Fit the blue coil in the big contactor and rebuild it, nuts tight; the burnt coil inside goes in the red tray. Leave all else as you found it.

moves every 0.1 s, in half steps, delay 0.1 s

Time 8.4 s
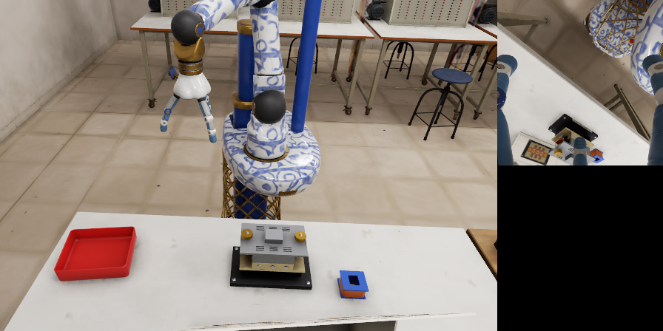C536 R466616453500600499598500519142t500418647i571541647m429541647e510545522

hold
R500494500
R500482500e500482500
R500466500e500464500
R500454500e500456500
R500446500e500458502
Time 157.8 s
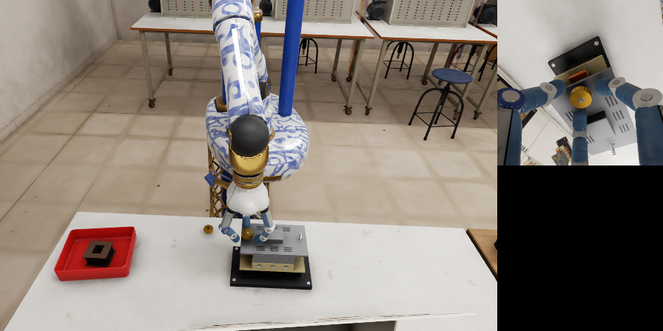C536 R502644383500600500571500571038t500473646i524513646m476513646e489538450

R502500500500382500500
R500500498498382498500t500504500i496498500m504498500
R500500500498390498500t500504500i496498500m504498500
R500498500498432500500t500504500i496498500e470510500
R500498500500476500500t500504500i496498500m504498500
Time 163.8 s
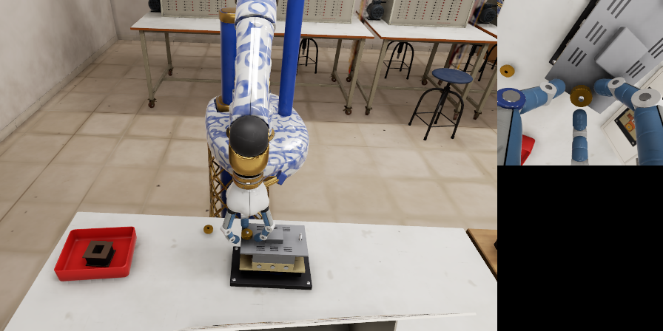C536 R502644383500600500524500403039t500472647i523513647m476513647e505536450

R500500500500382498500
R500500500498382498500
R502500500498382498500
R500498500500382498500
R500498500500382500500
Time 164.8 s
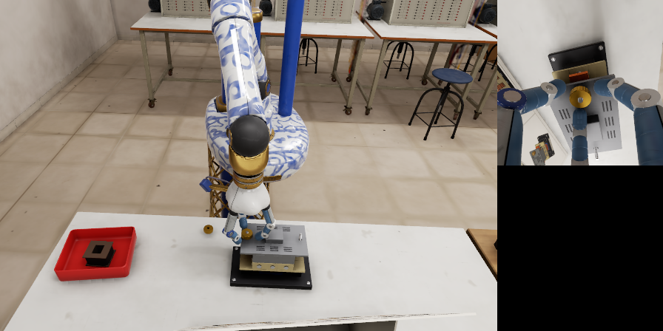C536 R502644383500600500553500585033t500476647i521512647m479512647e488538450

R500498500498382498500t500506500i495497500m506497500
R500500500500390500500t500506500i495497500m506497500
R500500502500432500500t500506500i495497500m506497500e472510498
Rt500502499i498499499m503499498
R500500500t500507497i492495496m510495495
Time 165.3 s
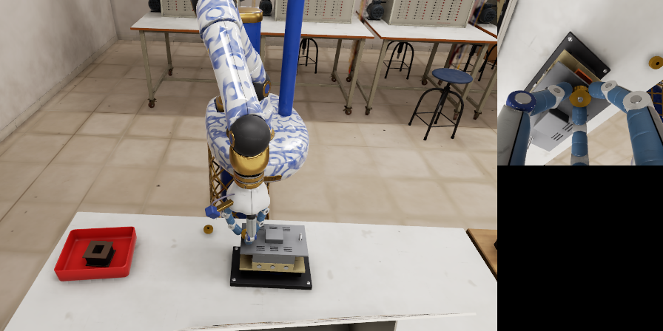C536 R502644383500600500481500598023t500481648i517510648m483509648e481540450

R500500500500500500500t500512494i486491492m517492491
R500500500t500516492i482489489m520490488
R500500500500508500500
R500498500500550500500t500510495i488493493m514493492e498500500
R500498502500594500500t500510495i487493493m515493492
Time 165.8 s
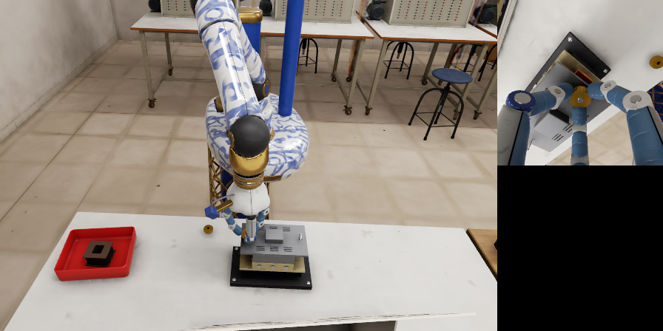C536 R502644383500600500488500599020t500482646i516509646m484509647e481540450

R500500502500614500500t500512495i484492492m515490492
R500498500502616502500t500514494i482492491m516489491
R498498500502616502500t500514493i481492490m517488490
R498500500502618502500
R498498502500618500500
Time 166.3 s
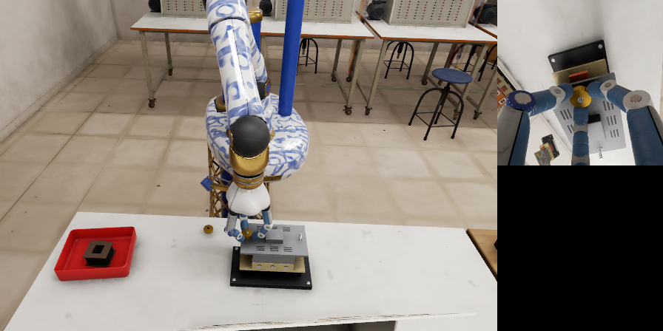C536 R502644383500600500581500559020t500483646i516508646m485510647e488538450

R500498502500616500500
R500500502502616502500
R500500500502618502500
R498498500502618502500
R498498500502616502500m516487490
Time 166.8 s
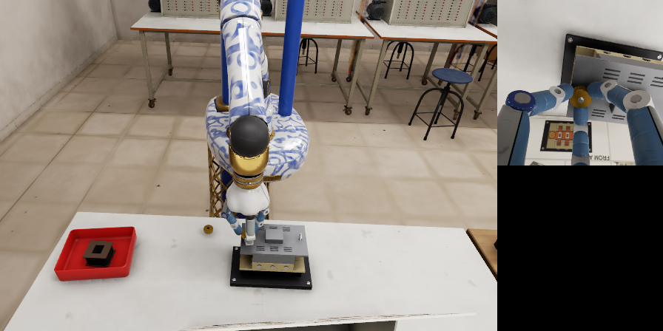C536 R502644383500600500589500454020t500483646i516509646m485510647e496536450

R498500500500616502500
R498500500500618502500
R498500500500618500500
R498500500500618500500i480492490
R498498500500618502500
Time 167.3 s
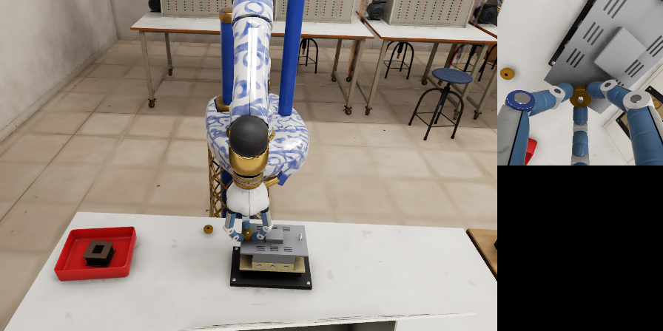C536 R502644383501600500498500400020t500482646i517508646m485509646e503536450

R498498500502616502500
R498500500502618502500
R498500500500616502500
R498498500500616502500
R496500500500618502500
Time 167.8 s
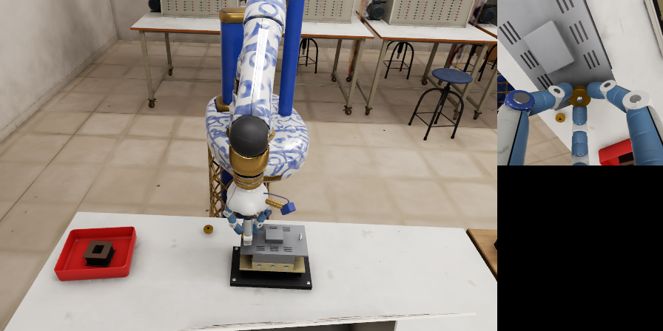C536 R502644383501600500406500467020t500482646i516508646m485508646e511536450

R496500500500618502500
R498498500500618502500i482494490
R498498500500618502500
R496500500500616502500
R496500500500616502500
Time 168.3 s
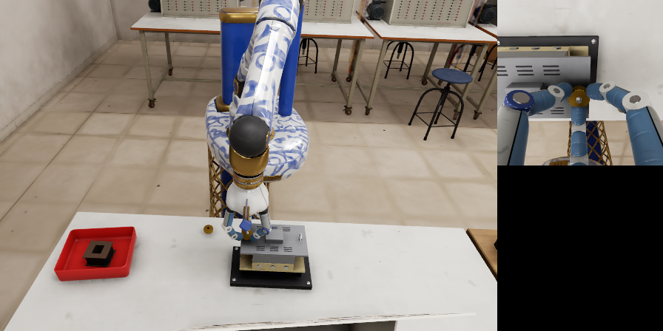C536 R502644383500600500421500562020t500481646i515508646m484507647e518537449

R498498500500608502500t500512495i488495494m514492493
R498498500500566500500t500504499i496498499m505497498
R496498500500522500500t500499500i501500500m501500500
Rt500498500i501500500m499500500
R498500500t500498499i502501499m500500499
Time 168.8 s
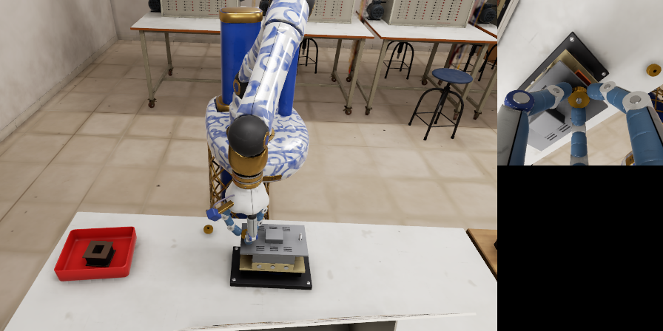C536 R502644383501600500473500596024t500480647i515509646m480509648e523539449

Rt500498500i503501500m500500499
Rt500495500i506503500m496503499
R500500500500500500500t500494500i507504501m495505499
hold
R500498500500498500500m498503500
